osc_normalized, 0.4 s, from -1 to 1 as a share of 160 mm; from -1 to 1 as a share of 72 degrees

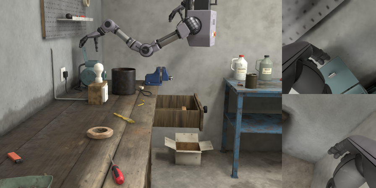R 281 -352 1362, 0 0 -100, 100 0 0, 96, tips 15 -12 123, 26 105 124, 5 106 125, -16 106 122, -40 102 103. L 730 400 1161, 24 7 -97, -93 -26 -25, 96, tips 15 12 123, 26 -105 124, 5 -106 125, -16 -106 122, -40 -102 103. Base. Camera -413 2458 1327, 33 -92 -21, -94 -34 1

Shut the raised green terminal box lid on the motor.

[0.000, 0.000, 0.000, 0.000, 0.000, 0.000, -1.00, 0.000, 0.000, 0.000, 0.000, 0.000, 0.000, 0.000, 0.000, 0.000, 0.000, 0.000, 0.000, 0.000, 0.000, 0.000, -0.253, -0.068, -0.048, -0.003, 0.028, -0.002, -1.00, 0.000, 0.000, 0.000, 0.000, 0.000, 0.000, 0.000, 0.000, 0.000, 0.000, 0.000, 0.000, 0.000, 0.000, 0.000, 0.000, 0.000, 0.000]
